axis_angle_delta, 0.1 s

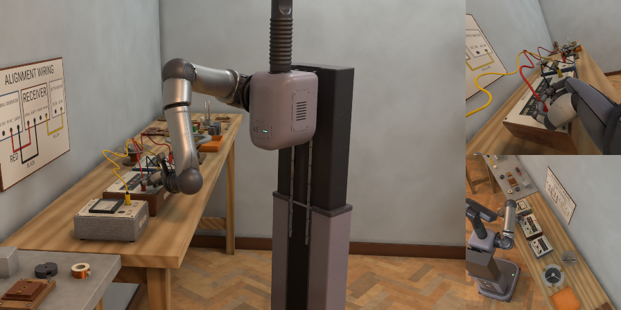R 423 -172 957, 60 -74 -31, -77 -63 1, 0, tips 16 31 90, 16 45 91, 5 37 54, -8 36 48. Base. Camera 1117 1075 1418, -62 -74 -26, -77 64 0

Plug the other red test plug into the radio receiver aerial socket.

position: 0.0 0.1 -1.0; rotation: 0.69 0.70 0.19 0.8; thumb: -0.1 0.7 -0.3; index: 0.1 -0.8 -0.4; middle: 0.0 0.1 -0.1; ring: 0.0 0.0 0.0
base: 0.0 0.0 0.0
